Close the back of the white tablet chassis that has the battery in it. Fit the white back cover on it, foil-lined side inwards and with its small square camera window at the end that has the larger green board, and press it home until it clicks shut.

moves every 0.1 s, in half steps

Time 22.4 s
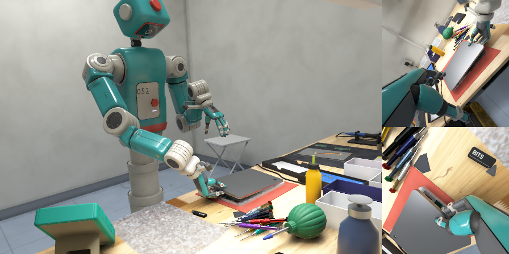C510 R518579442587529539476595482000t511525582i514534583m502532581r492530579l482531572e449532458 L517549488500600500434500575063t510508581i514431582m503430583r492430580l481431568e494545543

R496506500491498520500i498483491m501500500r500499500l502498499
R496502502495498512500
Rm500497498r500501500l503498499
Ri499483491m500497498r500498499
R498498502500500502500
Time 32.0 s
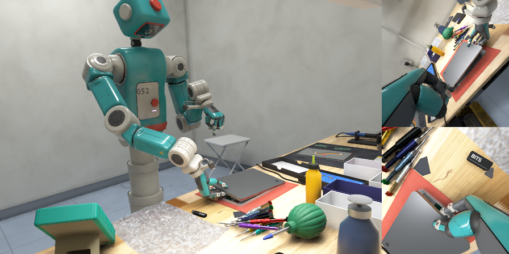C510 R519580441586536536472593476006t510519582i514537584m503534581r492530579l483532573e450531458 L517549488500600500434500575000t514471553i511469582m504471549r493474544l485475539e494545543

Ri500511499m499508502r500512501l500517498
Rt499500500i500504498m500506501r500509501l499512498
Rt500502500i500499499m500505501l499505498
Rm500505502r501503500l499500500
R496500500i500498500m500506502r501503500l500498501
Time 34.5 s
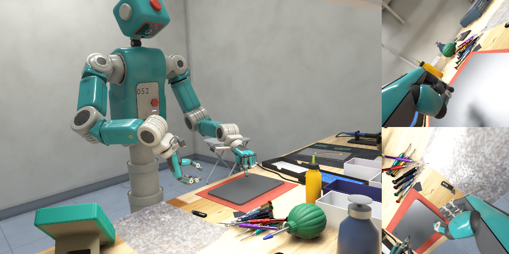C510 R502562431586536536471593476014t510519582i514543583m502543582r492544580l482545572e430529449 L537575458508593465455535582000t514471553i511469582m504471549r493474544l485475539e503543533

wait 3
L498498502
hold
hold
L498506502
L498516504
L498526504
L498530502
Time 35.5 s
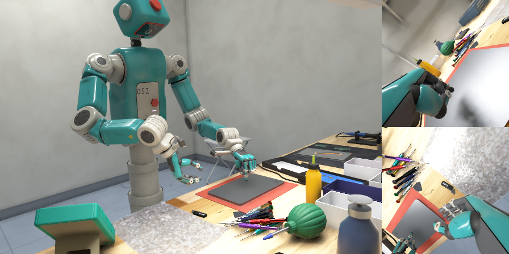C510 R502562431586536536471593476014t510519582i514543583m502543582r492544580l482545572e430529449 L537579458508593465455535582000t514471553i511469582m504471549r493474544l485475539e503543533

L498526502
L498520502
L498514502
L498510502
L498512502
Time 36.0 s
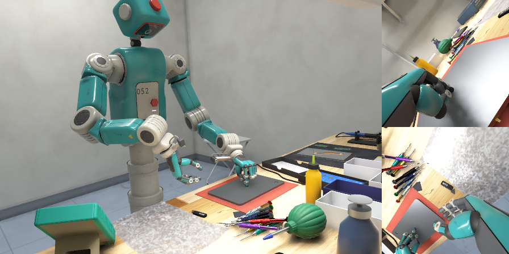C510 R502562431586536536471593476014t510519582i514543583m502543582r492544580l482545572e430529449 L537583458508593464455536582000t514471553i511469582m504471549r493474544l485475539e503542531

L498516502
L498518502i500498501
L498520502
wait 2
L498522500
hold
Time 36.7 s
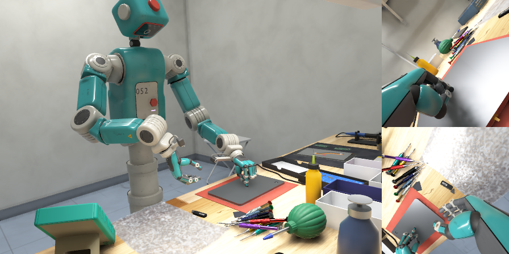C510 R502562431586536536472593476014t510519582i514543583m502543582r492544580l482545572e431529449 L537583458509593463455537582000t514471553i511468582m504471549r493474544l485475539e504542531

L502500500500500500500
hold
hold
Li499498500
hold
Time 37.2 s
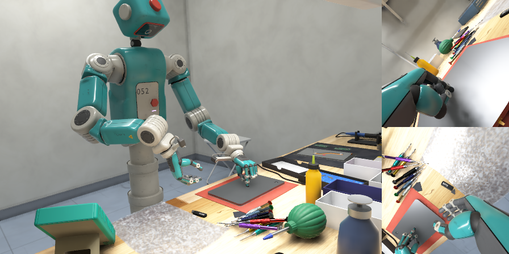C510 R502562431586536536471593476014t510519582i514543583m502543582r492544580l482545572e431529449 L537583458509592463455537581000t514471553i511468582m504471549r493474544l485475539e504542531

hold
R500496502t500491500i500509500m500509500r500509500l500509500 L498490502i499496501
R500494502t500485500i500515500m500515500r500511500l500513500 L498478504i499499501
R498490502r500511500 L498458506
R496488504t500492500r500508500 L495444512i500502500
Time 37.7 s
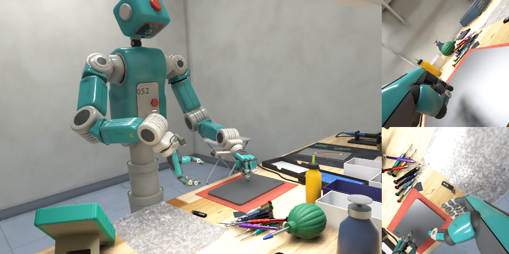C510 R502561431586536536471593476041t510506582i514556583m502557582r492555581l482557572e430529449 L537577458509593463455537582000t514471553i511466583m504471549r493474544l485475539e503543533

R498486504 L489432527i500503499
R498488502 L484424539
R498490502 L480420549
R498492502 L480422551
L482436543
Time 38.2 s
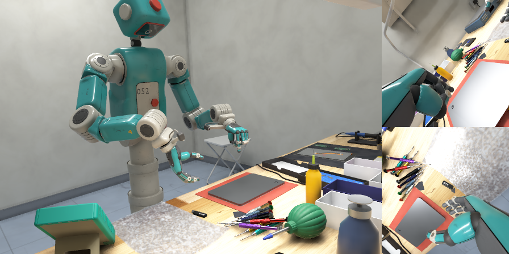C510 R502559431586536536471593476044t510504582i514558583m502558582r492558581l482558572e430529448 L533557469509593463455537582000t514471553i511469582m504471549r493474544l485475539e501543544

L487454531
L493476516
L496492506
hold
hold
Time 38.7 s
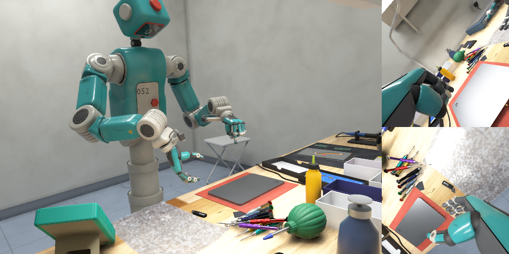C510 R502559431586536536471593476044t510504582i514558583m502558582r492558581l482558572e430529448 L532553472509593463455537582000t514471553i511469582m504471549r493474544l485475539e502543547

hold
hold
hold
hold
hold
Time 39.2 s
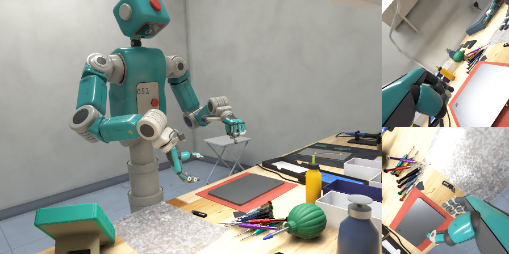C510 R502559431586536536471593476044t510504582i514558583m502558582r492558581l482558572e430529448 L532553472509593463455537582000t514471553i511469582m504471549r493474544l485475539e502543547

done
